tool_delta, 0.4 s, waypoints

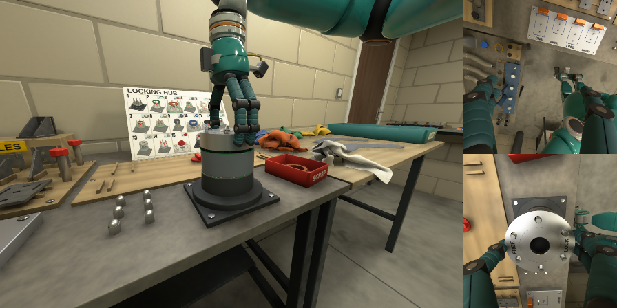R -7 36 295, 0 100 0, 50 0 -87, 96, tips 0 -58 146, 12 56 147, -12 56 147. L -460 -245 -171, 0 100 0, 77 0 64, 126, tips 0 75 145, 12 -74 147, -12 -74 147. Base. Head -40 15. Camera 1018, 0 26 97, 100 0 0

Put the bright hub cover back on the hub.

R500501507500500500485t500531499i500476500m500476500 L500500500 B500500500
